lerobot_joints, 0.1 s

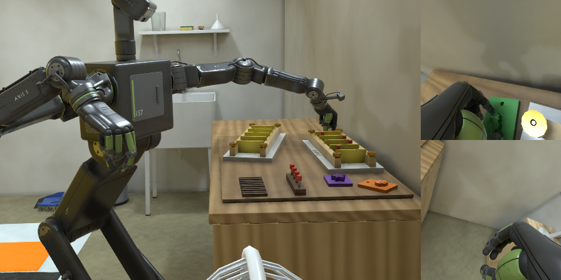R joints 142 104 -116 117 84 -80 10, 371 -455 186, 0 0 -100, 100 9 0, 14, tips 15 32 124, 24 61 126, 7 62 125, -10 40 66, -21 39 60. L joints 99 69 -121 53 70 -60 76, 461 724 41, 0 0 -100, -16 -99 0, 20, tips 15 -22 124, 15 -71 126, 6 -43 74, -10 -40 66, -22 -39 60. Torso joints 404. Base. Camera 1052 -1201 445, -51 84 -21, 86 51 -3
{"right_j1.pos": 141.6, "right_j2.pos": 104.1, "right_j3.pos": -116.2, "right_j4.pos": 116.9, "right_j5.pos": 84.2, "right_j6.pos": -80.1, "right_j7.pos": 9.9, "right_grip.pos": 15, "right_thumb_x.pos": 14.8, "right_thumb_y.pos": 32.4, "right_thumb_z.pos": 124.1, "right_index_x.pos": 23.7, "right_index_y.pos": 61.3, "right_index_z.pos": 125.7, "right_middle_x.pos": 6.6, "right_middle_y.pos": 61.7, "right_middle_z.pos": 125.3, "right_ring_x.pos": -9.5, "right_ring_y.pos": 39.9, "right_ring_z.pos": 66.0, "right_little_x.pos": -21.4, "right_little_y.pos": 38.8, "right_little_z.pos": 59.6, "left_j1.pos": 99.1, "left_j2.pos": 69.4, "left_j3.pos": -121.2, "left_j4.pos": 52.8, "left_j5.pos": 69.6, "left_j6.pos": -59.9, "left_j7.pos": 76.3, "left_grip.pos": 21, "left_thumb_x.pos": 14.8, "left_thumb_y.pos": -22.2, "left_thumb_z.pos": 124.3, "left_index_x.pos": 15.2, "left_index_y.pos": -71.2, "left_index_z.pos": 125.8, "left_middle_x.pos": 6.5, "left_middle_y.pos": -43.4, "left_middle_z.pos": 74.0, "left_ring_x.pos": -9.8, "left_ring_y.pos": -39.9, "left_ring_z.pos": 66.0, "left_little_x.pos": -21.5, "left_little_y.pos": -39.0, "left_little_z.pos": 59.5, "t1.pos": 403.9, "forward.pos": 0.0, "left.pos": 0.0, "turn_left.pos": 0.0}

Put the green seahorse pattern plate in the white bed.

{"right_j1.pos": 141.6, "right_j2.pos": 104.1, "right_j3.pos": -116.2, "right_j4.pos": 116.9, "right_j5.pos": 84.2, "right_j6.pos": -80.1, "right_j7.pos": 9.9, "right_grip.pos": 15, "right_thumb_x.pos": 14.8, "right_thumb_y.pos": 32.5, "right_thumb_z.pos": 124.1, "right_index_x.pos": 24.4, "right_index_y.pos": 61.6, "right_index_z.pos": 125.7, "right_middle_x.pos": 6.6, "right_middle_y.pos": 62.1, "right_middle_z.pos": 125.4, "right_ring_x.pos": -9.6, "right_ring_y.pos": 39.9, "right_ring_z.pos": 65.5, "right_little_x.pos": -21.2, "right_little_y.pos": 38.7, "right_little_z.pos": 59.6, "left_j1.pos": 98.5, "left_j2.pos": 69.3, "left_j3.pos": -121.2, "left_j4.pos": 52.7, "left_j5.pos": 69.7, "left_j6.pos": -59.5, "left_j7.pos": 76.5, "left_grip.pos": 13, "left_thumb_x.pos": 14.8, "left_thumb_y.pos": -26.5, "left_thumb_z.pos": 124.2, "left_index_x.pos": 15.2, "left_index_y.pos": -65.2, "left_index_z.pos": 125.8, "left_middle_x.pos": 6.3, "left_middle_y.pos": -43.0, "left_middle_z.pos": 73.8, "left_ring_x.pos": -9.9, "left_ring_y.pos": -40.5, "left_ring_z.pos": 65.5, "left_little_x.pos": -21.3, "left_little_y.pos": -38.9, "left_little_z.pos": 59.6, "t1.pos": 403.9, "forward.pos": -0.1, "left.pos": 0.1, "turn_left.pos": 0.0}
